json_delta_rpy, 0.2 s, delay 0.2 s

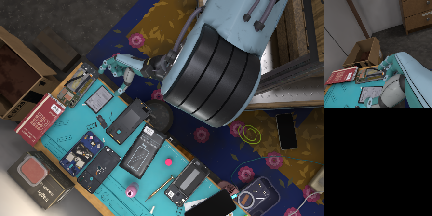R 708 193 114, 71 46 -53, 55 -84 0, 48, tips 15 4 124, 15 89 125, 6 44 74, -10 40 66, -21 39 60. Camera 541 384 892, 1 -13 -99, -100 5 -2

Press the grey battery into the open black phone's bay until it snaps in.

{"arm": {"position": {"x": 0.7, "y": 3.6, "z": -9.2}, "rotation": {"roll": -1.0, "pitch": 1.1, "yaw": 2.0}, "grip": 0.49}}
